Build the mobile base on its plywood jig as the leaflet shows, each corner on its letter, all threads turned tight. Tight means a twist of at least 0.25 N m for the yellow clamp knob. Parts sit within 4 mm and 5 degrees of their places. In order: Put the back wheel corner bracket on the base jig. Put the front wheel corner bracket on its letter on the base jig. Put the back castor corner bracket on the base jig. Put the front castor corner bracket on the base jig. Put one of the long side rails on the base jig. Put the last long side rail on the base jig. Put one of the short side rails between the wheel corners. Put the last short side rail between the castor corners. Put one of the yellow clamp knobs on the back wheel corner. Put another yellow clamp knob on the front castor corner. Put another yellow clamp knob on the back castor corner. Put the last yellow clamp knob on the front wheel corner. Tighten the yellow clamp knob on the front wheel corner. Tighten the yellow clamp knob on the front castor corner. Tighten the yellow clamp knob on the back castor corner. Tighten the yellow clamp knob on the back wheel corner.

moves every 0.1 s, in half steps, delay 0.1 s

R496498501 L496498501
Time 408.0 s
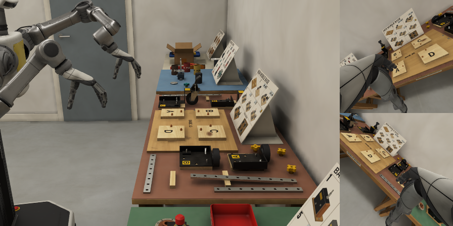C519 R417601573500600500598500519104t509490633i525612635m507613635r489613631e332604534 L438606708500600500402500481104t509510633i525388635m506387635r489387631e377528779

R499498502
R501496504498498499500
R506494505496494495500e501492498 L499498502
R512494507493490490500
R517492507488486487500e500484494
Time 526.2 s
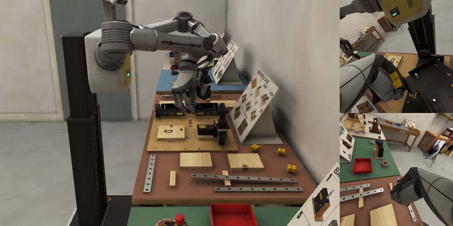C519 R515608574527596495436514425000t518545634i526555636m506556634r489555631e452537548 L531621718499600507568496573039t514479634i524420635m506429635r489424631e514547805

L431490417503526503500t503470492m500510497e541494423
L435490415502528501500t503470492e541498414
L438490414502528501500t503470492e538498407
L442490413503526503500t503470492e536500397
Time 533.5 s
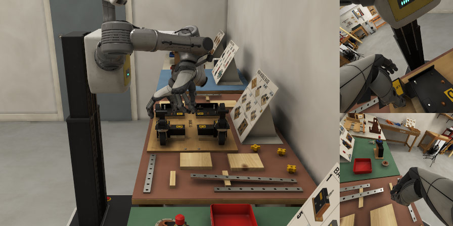C519 R515608574528596495436515425000t518545634i526555636m506556634r489555631e453537548 L486634640505599514600495497082t511498634i525400635m507400635r488400631e519559708

hold
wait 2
L499498502
L501500504
L502500506
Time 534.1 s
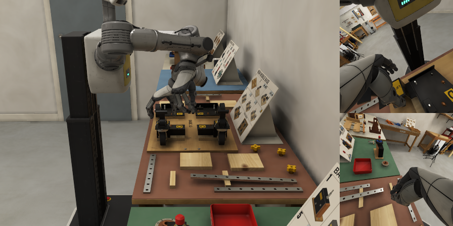C519 R515608574528596495436515425000t518545634i526555636m506556634r489555631e453537548 L486634640505599515600495497082t511498634i525400635m507400635r488400631e519559708

hold
hold
hold
R506504498499496502500t500501500r500501500 L499486502
R516512491499492504500t499495501i500505501m500506501r500507501 L500472508
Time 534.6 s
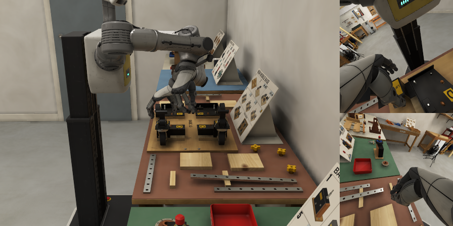C519 R515608574527596495436514425000t518545634i526555636m506556634r489555631e453537548 L487634640505599515600495497082t511498634i525400635m507400635r488400631e519559709

R535526483498486507500t497486501i501512500m500513501r500514501 L504456526500504500500
R549540475497480509500t497482501i500520500m500517501r500518501 L506450546499508498500
R565550468496474514500t497484500i499516500m500515500r500512499 L509456564499510498500
R572556463496470516500i499511499r500509499 L510466574500510500500
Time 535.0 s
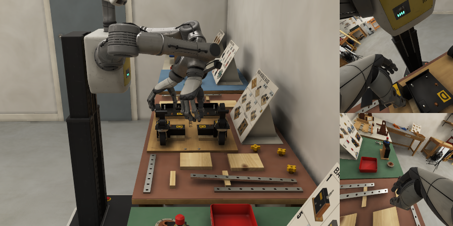C519 R523615569522598497444510418024t515531635i526570636m506571635r489571632e458539549 L488626646506599514600494494082t511498634i525400635m507400635r488400631e521553713

R576558460496468514500r500505500 L512476580500510500500
R575560458496468514500r500504500 L511482584500512500500
R573558459498468513500i500501500 L511488591502514499500
R572558461500468513500e557526522 L513490596501514498500
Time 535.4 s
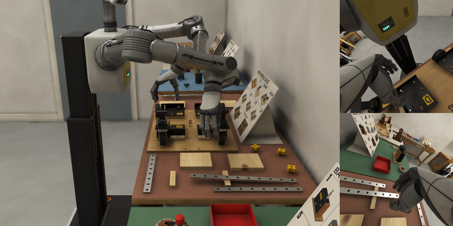C519 R539628561510599499463503407036t514524634i525577635m506577635r489577631e469544551 L491621662508599512599494486082t511498634i525400635m507400635r488400631e525548727

R571558464500470513500e558530524 L516490606501514498500
R567556467499472511500 L518490614501516498500
R562560469501474510500 L519490618502516499500
R556564470500476508500 L518490616502516499500
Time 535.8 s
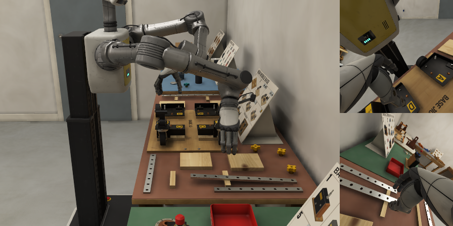C519 R552640553500600501482501402037t514524634i525577635m506577635r489578631e481550556 L495619684512599511597491475082t511498634i525400635m507400635r488400631e528543745

R544568474502480506500 L516490614502516499500
R534568481501484504500 L517490616503516497500
R518552490500490500500 L517490616503516497500
R508536498 L517490616503518497500
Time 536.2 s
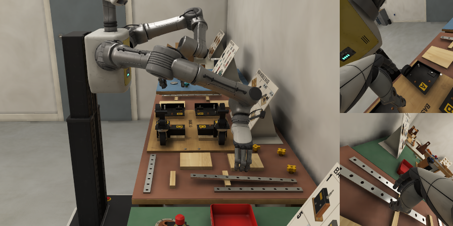C519 R561655548494600502495502400037t514524634i525577635m506577635r489578631e489560560 L500617707514599510593490465082t511498634i525400635m507400635r488400631e527540766

R501516502 L517490618503518497500e468482595
L517490618503516497500e461482598
L518490616504516499500e456486597
R498496501500500500500 L518490616504516499500e449490595
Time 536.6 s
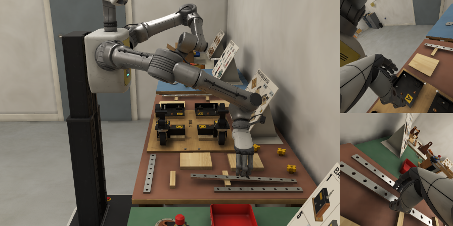C519 R562658548495600502496502400037t514524634i525577635m506577635r489578631e490563561 L504615731517598508588488454082t511498634i525400635m507400635r488400631e520536787

L518490616503516497500e442490597
L517490616503516497500e434490593
L517490616503516497500e429492589
L517490616503516497500e423494584
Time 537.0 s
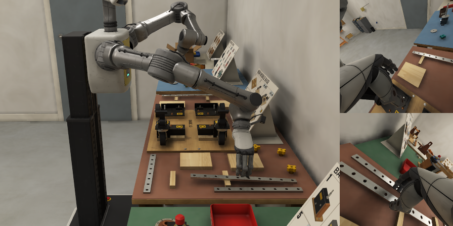C519 R562658548494600502496502400037t514524634i525577635m506577635r489578631e490563561 L509613757520598506581487442082t511498634i525400635m507400635r488400631e504533813

L518490616505516496500e421498578
L518490616505516496500e416498574
L519490618505516496500e413498564
L517490616505516496500e409498559
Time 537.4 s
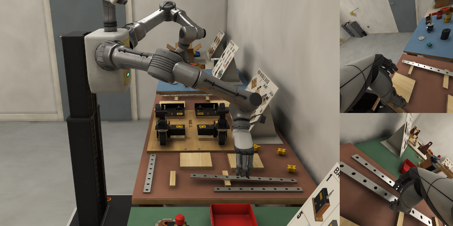C519 R562658548494600502496502400037t514524634i525577635m506577635r489578631e490563561 L513611777523597505574486434082t511498634i525400635m507400635r488400631e490533825

L517490616505516494500e409502553
L518490614505516494500e411504546
L517490610505514496500
L516490600503512497500
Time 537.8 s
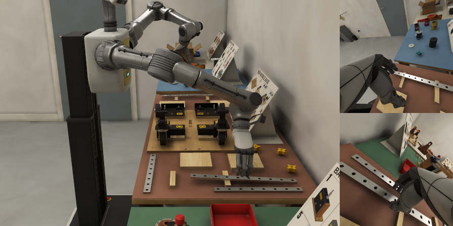C519 R562658548494600502496502400037t514524634i525577635m506577635r489578631e491563561 L517609800526596504565485426082t511498634i525400635m507400635r488400631e471533837

L511492576503510497500
L507494550503506497500
L503496524
L500498508
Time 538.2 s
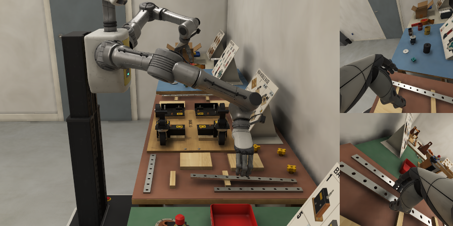C519 R562658548494600502496502400037t514524634i525577635m506577635r489578631e491563561 L519608814528596503561485422082t511498634i525400635m507400635r488400631e458534842

hold
hold
hold
L498498501500502500500
hold
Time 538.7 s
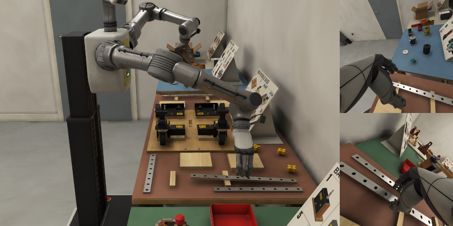C519 R562658548494600502496502400037t514524634i525577635m506577635r489578631e491563561 L520608814528596504561485422082t511498634i525400635m507400635r488400631e458534842

hold
hold
hold
R498498499
L498500499
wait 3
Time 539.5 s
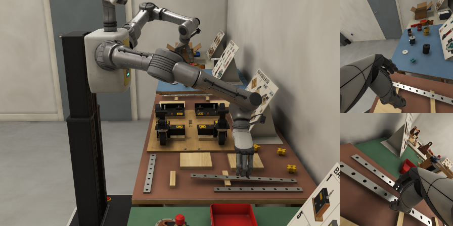C519 R562658548494600502496502400037t514524634i525577635m506577635r489578631e491563561 L520608814528596504560486421082t511498634i525400635m507400635r488400631e458534842

R496506499
R496514499500498500500
R494524500
R494530500
R494530500
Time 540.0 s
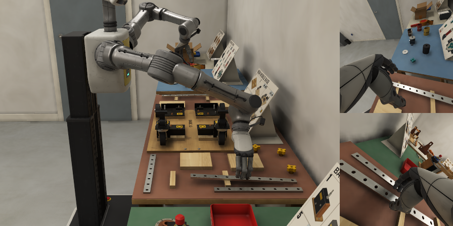C519 R561662547494600502497502400037t514524634i525577635m506577635r489578631e491566561 L520608814528596504560486421082t511498634i525400635m507400635r488400631e458534842

R496522501
R498510501
hold
hold
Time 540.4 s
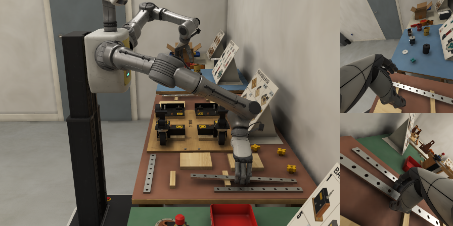C519 R561666547494600502497502400037t514524634i525577635m506577635r489578631e492568562 L520608814528596504560486421082t511498634i525400635m507400635r488400631e458534842

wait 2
Rt501505500i500497500m500497500r500497500
Rt501506500i500495500m500495500r500495500
Rt501506500
Rt501505500i500495500m500495500r500495500
